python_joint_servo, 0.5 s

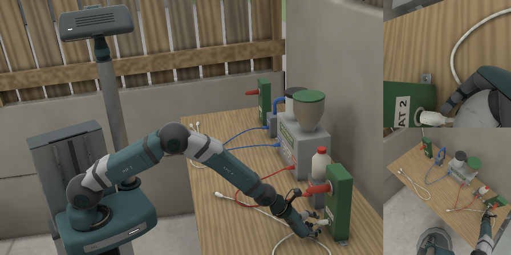R joints -64 57 81 0 128, 377 682 872, -6 94 -34, 58 -24 -78, 12, tips 15 28 124, 15 66 125, 7 43 74. Torso joints 624. Base. Camera 1182 -121 1780, -82 38 -42, 46 88 -11
arm.servo_j([-1.112, 0.992, 1.413, 0.000, 2.241])
arm.gripper.move(0.012)
arm.move_thumb(0.015, 0.028, 0.124)
arm.move_index(0.015, 0.066, 0.125)
arm.move_middle(0.007, 0.043, 0.074)
torso.move(0.624)
base.move(0.000, 0.000, 0.000)

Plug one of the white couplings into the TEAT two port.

arm.servo_j([-1.114, 0.991, 1.414, 0.000, 2.242])
arm.gripper.move(0.001)
arm.move_thumb(0.015, 0.036, 0.124)
arm.move_index(0.015, 0.061, 0.125)
arm.move_middle(0.006, 0.043, 0.074)
